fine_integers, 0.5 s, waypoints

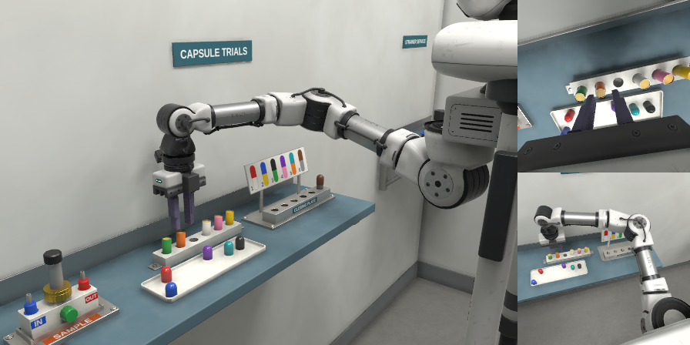R 710 307 81, -1 0 -100, 2 -100 0, 29. Base. Camera -37 940 484, 61 -74 -29, -77 -64 0
70954,30666,8144,31411,261,-142,2908,0,0,0

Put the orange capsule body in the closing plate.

71070,31321,7511,31455,273,-85,2908,2,6,0
